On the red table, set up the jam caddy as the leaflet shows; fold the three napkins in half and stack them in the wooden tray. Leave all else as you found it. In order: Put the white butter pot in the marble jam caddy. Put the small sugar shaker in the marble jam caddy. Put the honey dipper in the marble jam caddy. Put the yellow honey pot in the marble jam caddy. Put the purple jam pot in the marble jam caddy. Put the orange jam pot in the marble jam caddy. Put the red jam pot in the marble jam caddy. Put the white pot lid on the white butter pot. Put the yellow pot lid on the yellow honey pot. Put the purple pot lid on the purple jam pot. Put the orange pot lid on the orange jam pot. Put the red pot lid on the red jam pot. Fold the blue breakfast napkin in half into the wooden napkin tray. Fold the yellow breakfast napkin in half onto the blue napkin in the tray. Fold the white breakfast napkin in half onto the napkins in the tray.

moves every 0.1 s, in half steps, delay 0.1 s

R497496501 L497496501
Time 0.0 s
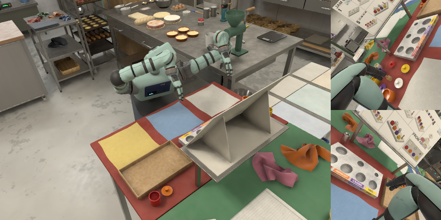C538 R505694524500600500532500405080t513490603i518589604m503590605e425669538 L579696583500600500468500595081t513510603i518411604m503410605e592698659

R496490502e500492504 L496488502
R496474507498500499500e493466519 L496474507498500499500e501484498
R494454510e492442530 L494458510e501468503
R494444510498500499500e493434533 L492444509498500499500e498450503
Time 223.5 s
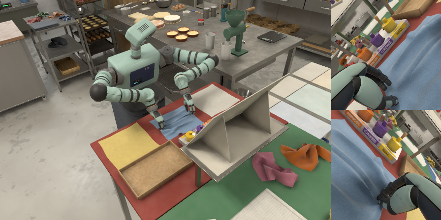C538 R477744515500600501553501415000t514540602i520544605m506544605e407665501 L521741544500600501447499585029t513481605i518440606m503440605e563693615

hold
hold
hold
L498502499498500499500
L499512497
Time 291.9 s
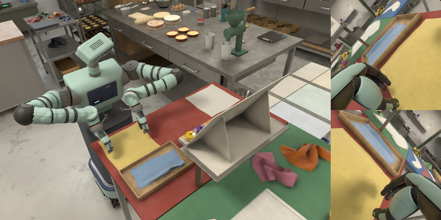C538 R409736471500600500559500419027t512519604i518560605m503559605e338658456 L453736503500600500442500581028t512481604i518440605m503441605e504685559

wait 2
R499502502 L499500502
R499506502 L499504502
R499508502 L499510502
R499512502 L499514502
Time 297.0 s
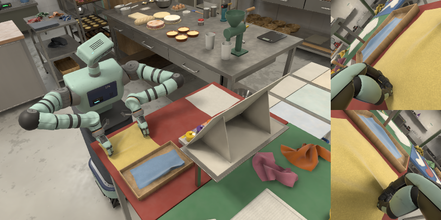C538 R409745471500600500559500419000t514536602i517543603m504551604e342664453 L453744503500600500441500581000t514460601i518451604m504455604e504693559

Rt500505499i500496499 Lt499509503
Rt501507497i500495498m500497499
R498498503495500497500t502515493i499490495m500494498 L499494502i500503500
R498498503491500495500 L499490502t500503500i500500499m500497500
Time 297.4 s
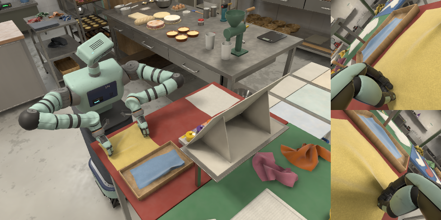C538 R409745471501600499559498419000t513537601i518542603m504550604e342664453 L453744503500600500441500581005t512469604i518451606m504452605e504692559

R499496502493500496500t502506497i500497498m500499499 L495490501t500509500i500493500m500492500
Rt501489502i501512501m500510501 L492492502503500499500t500514500i500487500m500487500
Rt501475504i501521502m500515502 Lt500517500i500483500m500484500
Rt501474504i500520502m500516502 Lt500513500i500487500m500487500
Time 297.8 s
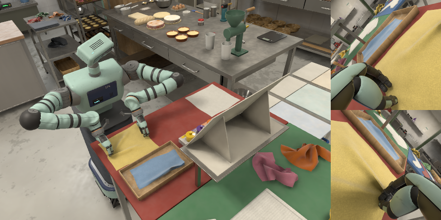C538 R409744471503600496559495419013t513529603i518552605m504557605e343664453 L452743503500600501441499581029t512481604i518440605m504440605e503691558

Ri500516501
Rt500486500i500508500m500505500 Lm500497500
Rt500488500
Rt500489500i500501500
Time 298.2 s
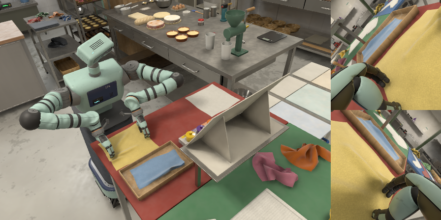C538 R409744471503600496559495419040t513514604i518568605m504567605e342664454 L453743503500600501441499581044t512489604i518432605m504432605e503691558

Rt500490500
hold
hold
Rt501493500
Rt501494500
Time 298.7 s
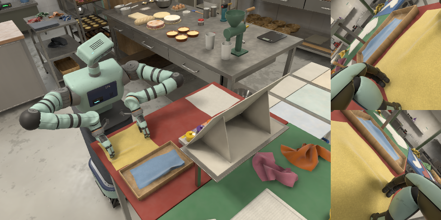C538 R409744471503600496559495419045t513509604i518568605m504567605e342664454 L453743503500600501441499581044t512489604i518432605m504432605e503691558

hold
R498498503503500502500t501495500 L497498498499502502500
R499492502509500505500t501496500 L495498493497502501500
R502490497507500504500t500497500
R504494489t500506500i500497499m500498499 L498498499
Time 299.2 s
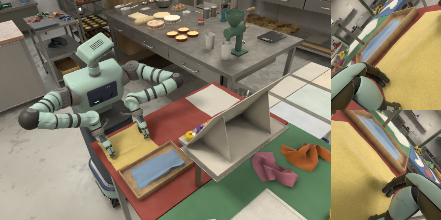C538 R409743471500600500559500419049t513505604i518568605m504567605e341663454 L452743501500600500442500581044t512489604i518432605m504432605e503691558

R503498490t499502500i499500500m500501500 L499500502
R501500498t499503500i500499500m500499500 L499500502
Rt500503500i500501500m500501500
Rt500503500
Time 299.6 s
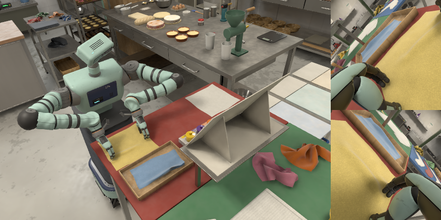C538 R410744469500600500559500419044t513510604i518567605m504567605e341663454 L452743501500600500442500581044t512489604i518432605m504432605e503692558

R499498502i500501500
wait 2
L499498502
hold
R501498503 L501498503
hold
L499498502
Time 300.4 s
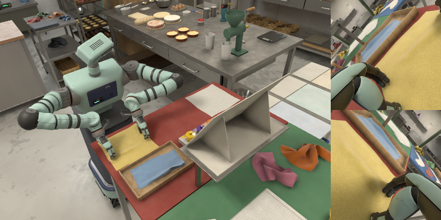C538 R410744470500600500559500419043t513511604i518567605m504567605e341663454 L452744501500600500442500581044t512489604i518432605m504432605e503692558

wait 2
R500498500 L498498503
R498500499 L498502503
R498504499 L499506502
R499506502 L499506502503500499500
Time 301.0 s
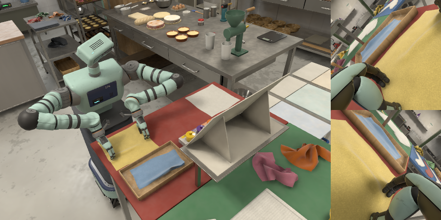C538 R410745469500600500559500419043t513511604i518567605m504567605e341664453 L452744501500600500442500581044t512489604i518432605m504433605e503693558

R499504502502502501500 L498506503
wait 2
Rm499500501 L499504502
hold
R499502502 L499502502
hold
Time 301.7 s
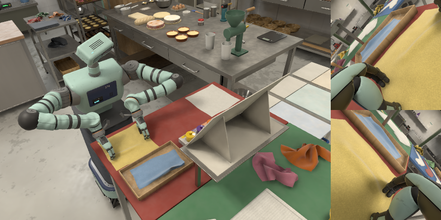C538 R410745469500600500558500419043t512511604i517567605m503567605e341664453 L452744501500600500442500581044t512489604i518432605m504432605e503693558

R497502501 Li500501500
hold
Rt501500501 Lm500500501
hold
Rt500504500i500496500m500497500 Lt500496500i500504500m500503500
R497502501500500500500t500510500i500491500m500491500 Lt500490500i500509500m500509500
Rt500512499i500488500m500488500 L498502503500500500500t500488500i500512500m500512500
Rt500502499i500495500m500494500 Lt500494500i500507500m500507500
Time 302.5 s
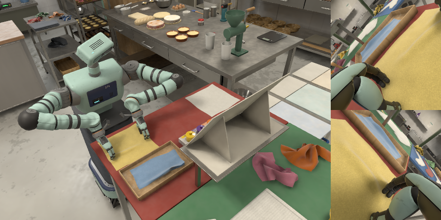C538 R410744469500600500558500419038t513512605i517562605m503564605e341664453 L452744501501600500442500581036t512484604i518436606m504435605e503692558

Rt501517497i500492498m500496499 Lt501486497i499509498m500505499
Rt502529491i500484495m500493497 Lt503473491i499516495m500508497
Rt503534487i499480492m500490496 Lt504467486i499520492m500510496
Rt503526489i499484494m500491497 Lt503476489i500516494m500509497
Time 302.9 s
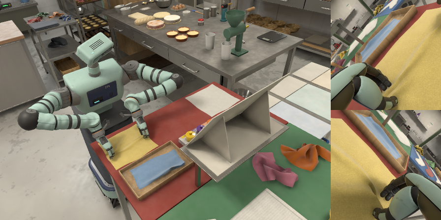C538 R410745469500600500558500419006t514533601i518548603m503555603e341664453 L452745502500600500442500581004t514465600i517451603m504446603e503693558

Rt502514494m500494499 Lt501487494i500511496m500505499
Rt502512496i500490497 Lt501491497i500509498
Rt501508497i500491497m500497500 Lt500495499i499507499m500501501
Rt501504500i500494499m500498501 Lt500498500i499505499
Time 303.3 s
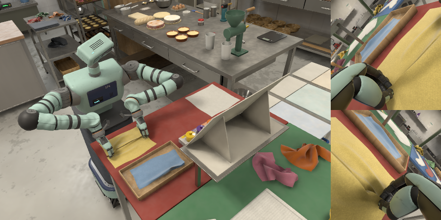C538 R410745469500600500558500419000t513536600i517548603m503550603e341664453 L452745502500600500442500581000t514463600i518451604m504450603e503693558

Rt500500501i500496500m500499501 Lt499501501i499503499m500500501
Rt500498502i500497501m500500501 Lt499502502i500502500m500500501
Rt500497501i500498500 Lt499504502i500500501m500499501
Rt500497501i500499500 L499500502t499504502
Rt500497501
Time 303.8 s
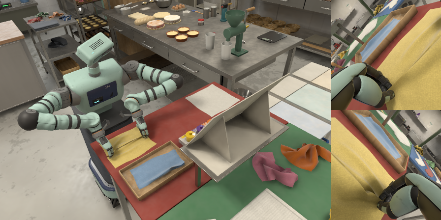C538 R410745469500600500558500419003t513532603i517546604m503550604e341664453 L452744501500600500442500581005t513467603i518452605m504450604e503693558

Ri501501500
Rt500498501i501501501
Rt500498501i500502501 Lt500502501
Rm500500501
hold
Rt500503499i500498499m500499500 Lt500497499i500502499m500502500
Rt501507497i500495498m500497499 Lt501493497i500505498m500503499
Rt501508497i500494498 Lt501493497m500504499
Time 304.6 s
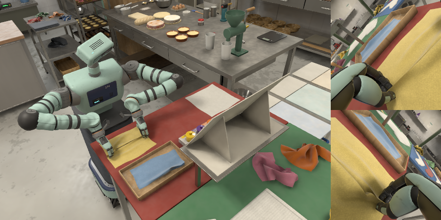C538 R410745469500600500558500419003t513532603i517546604m503550605e341664453 L452745502500600500442500581003t513467604i518453604m504450604e503693558

Rt501506498i500496499
Lm500502500
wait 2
R499496502 L498496503
R499490502 L498490503
R500482504 L499484502
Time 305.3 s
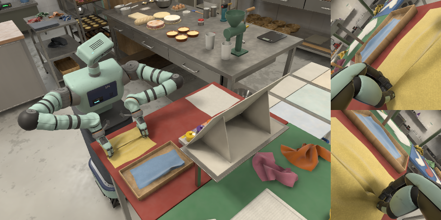C538 R410744469500600500558500419001t513533603i518545604m503548604e340664454 L452744502500600500442500581001t513466603i518453604m503452604e503692558

R500480504 L499480502
R499480502 L499480502
R499480502 L499480502
R499476502 L499476502
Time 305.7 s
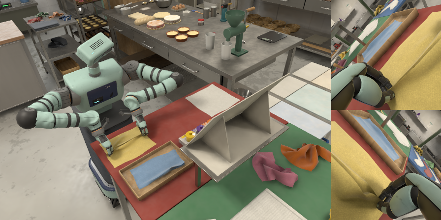C538 R410741469500600500558500419001t513533603i518545604m503548604e339661454 L452741502500600500442500581000t513466603i518453604m503452604e503689558

R499472502 L500472500
R500466504 L502466501
R500462504 L501462503
R501460503 L499460502499500502500
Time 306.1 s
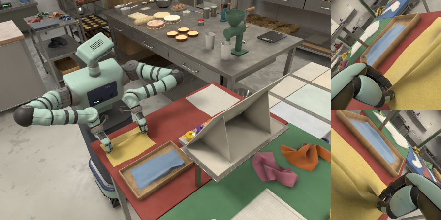C538 R410734469500600500558500419001t513533603i518545604m503548604e336658456 L452734502500600500442500581000t513466603i518453604m503452604e503683558

R499460502 L499460502
R500460504 L502460501
R501460503 L502460501
R501462503 L503460502
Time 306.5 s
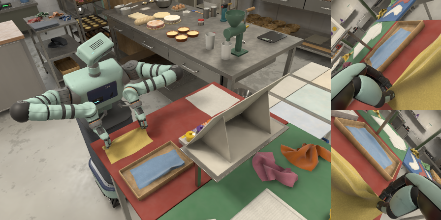C538 R410726470500600500558500419001t513533603i518545604m503548604e333654458 L453726501499600500442500581000t513466603i518453604m503452604e503677560

R502462504 L505460503
R505460503 L505462503
R508460502 L508462502
R512462503 L513462501e505492515
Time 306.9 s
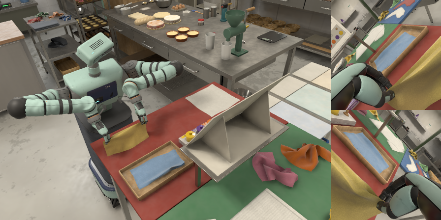C538 R411718470500600500558500419001t513533603i518545604m503548604e332650460 L454718502499600500442500581000t513466603i518453604m503452604e503671563

R515466502 L516464500
R522468499 L522470499
R525472496 L525474496
R523478497 L525478496
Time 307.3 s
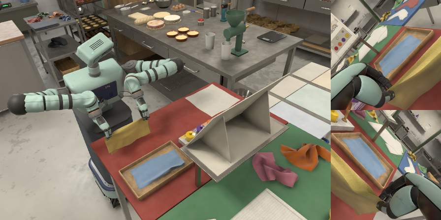C538 R415711470500600501558501419001t513533603i518545604m503548604e335647462 L458711501499600500442500581000t513466603i518453604m503452604e504670567

R521484496 L521484496
R518488497 L515488497
R513490498 L513490498498498499500
R507492500 L508492498
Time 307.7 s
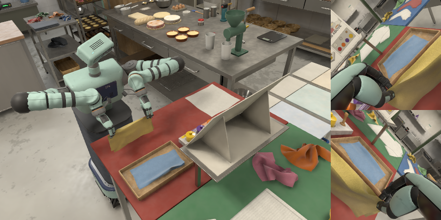C538 R420708468500600501558501419001t513533603i518545604m503548604e338646462 L463708500499600500442500581000t513466603i518453604m503452604e505670569

R505494499 L505494499
hold
hold
hold
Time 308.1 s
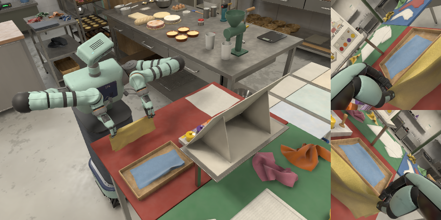C538 R421707468500600501558501419001t513533603i518545604m503548604e338646462 L464707499500600499441500581000t513466603i518453604m503452604e506670569

hold
hold
hold
hold
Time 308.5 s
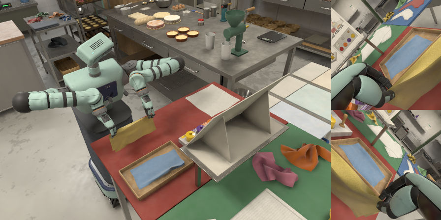C538 R421707468500600500558500419001t513533603i518545604m503548604e338646462 L464707499500600499441500581000t513466603i518453604m503452604e505670569

hold
hold
hold
hold
